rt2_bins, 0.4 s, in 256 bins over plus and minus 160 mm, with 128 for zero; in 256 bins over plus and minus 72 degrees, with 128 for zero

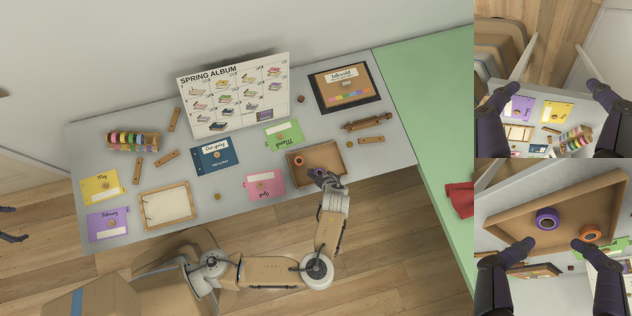R 154 -785 70, 43 -27 -86, 58 82 3, 49, tips 0 -33 146, 0 33 146. L 485 293 127, 3 -23 -97, 100 10 1, 94, tips 0 56 146, 0 -55 147. Base. Camera 95 -374 1264, 21 -12 -97, -46 -89 1

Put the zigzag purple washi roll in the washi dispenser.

0 124 123 127 127 129 129 154 128 128 128 128 128 128 128 128 128 128 128 128 64 128 128 128 128 128 128 128 128 128
